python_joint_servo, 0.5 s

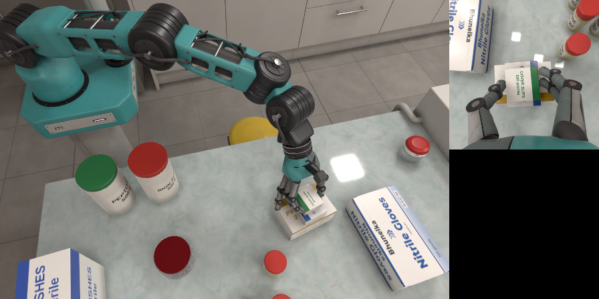R joints -59 74 39 30 39 112, 512 580 113, 52 12 -84, 22 -98 -1, 51, tips 0 -36 122, 19 29 123, 0 30 123, -19 67 121. Camera 753 363 764, -54 8 -84, 21 98 -5
arm.servo_j([-1.034, 1.293, 0.683, 0.520, 0.680, 1.956])
arm.gripper.move(0.051)
arm.move_thumb(0.000, -0.036, 0.122)
arm.move_index(0.019, 0.029, 0.123)
arm.move_middle(0.000, 0.030, 0.123)
arm.move_ring(-0.019, 0.067, 0.121)

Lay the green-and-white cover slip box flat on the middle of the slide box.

arm.servo_j([-1.075, 1.091, 0.895, 0.542, 0.680, 1.981])
arm.gripper.move(0.090)
arm.move_thumb(0.000, -0.055, 0.122)
arm.move_index(0.019, 0.051, 0.123)
arm.move_middle(0.000, 0.052, 0.124)
arm.move_ring(-0.019, 0.084, 0.109)
